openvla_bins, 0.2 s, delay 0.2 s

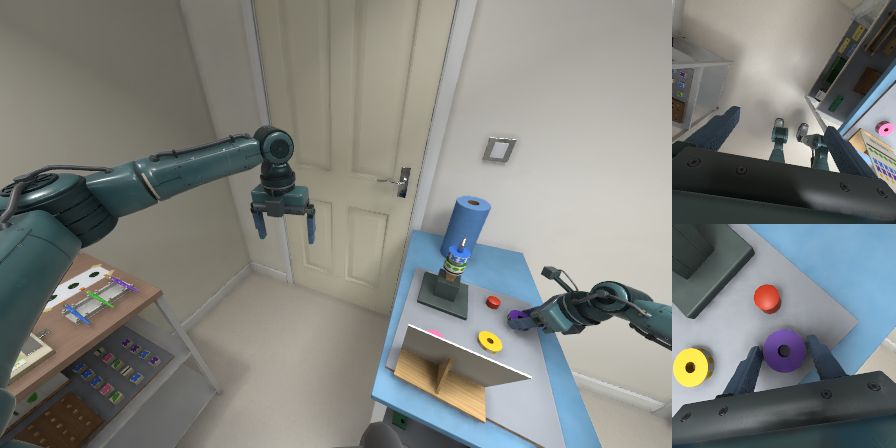R 498 255 601, -22 52 83, 88 -26 40, 60. L -117 27 532, 0 84 55, 99 9 -14, 110. Base. Camera 569, 0 -84 -55

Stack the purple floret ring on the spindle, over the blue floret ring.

127 126 127 128 128 128 107 128 128 128 128 128 128 255 128 128 128
